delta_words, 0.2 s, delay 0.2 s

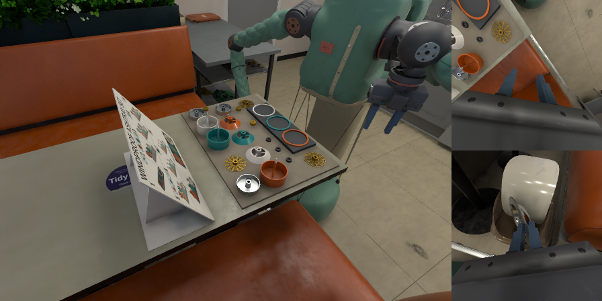R 47 996 1180, -59 58 -56, -77 -20 61, 10. L 417 365 498, 0 100 0, 91 0 -41, 41. Base. Camera 1351, 1 68 74, 100 -1 0

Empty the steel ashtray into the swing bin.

R left 3 up 5 near 5 tipaway 9 ccw 10 tipleft 11 close 5 L tipaway 0 B500500500
